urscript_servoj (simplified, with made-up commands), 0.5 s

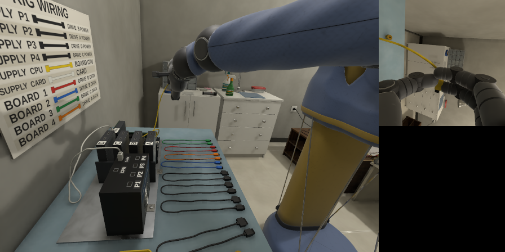R joints 93 28 97 115 13 26 -78, -75 -912 1113, -93 -15 -33, -33 -5 94, 0, tips 0 -18 158, 15 -4 156, -15 9 162. Torso joints 685. Base. Camera 622 -898 1231, -91 9 -41, 6 100 7
servoj([1.6258, 0.4909, 1.7014, 2.0047, 0.2297, 0.4500, -1.3676])
rq_move(255)
set_thumb([0.000, -0.018, 0.158])
set_index([0.015, -0.004, 0.156])
set_middle([-0.015, 0.009, 0.162])
set_torso([0.685])
set_base([0.000, 0.000, 0.0000])

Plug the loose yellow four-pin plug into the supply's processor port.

servoj([1.6165, 0.5368, 1.6035, 1.7569, 0.2092, 0.7657, -1.3966])
set_thumb([0.000, -0.005, 0.151])
set_index([0.015, -0.008, 0.154])
set_middle([-0.015, -0.006, 0.153])
set_torso([0.688])
